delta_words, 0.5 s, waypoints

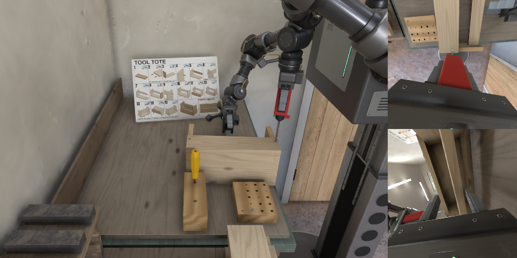R 147 629 1038, -5 9 -100, 0 100 9, 62. L 289 425 887, -1 100 -1, 29 1 96, 42. Base. Camera 741, 0 51 86, 100 -1 0

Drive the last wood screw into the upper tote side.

R down 1 L left 33 up 14 near 70 ccw 2 close 10
